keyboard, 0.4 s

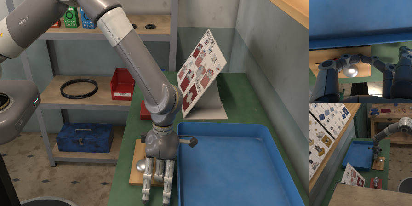R 24 668 640, 0 100 0, -18 0 -98, 1, tips 0 -14 158, 30 112 167, 0 11 160, -30 113 167. Camera 1517, 0 53 85, 100 0 0

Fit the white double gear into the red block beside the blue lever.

> r20 x1 index 0 -7 4 ring 0 -1 1
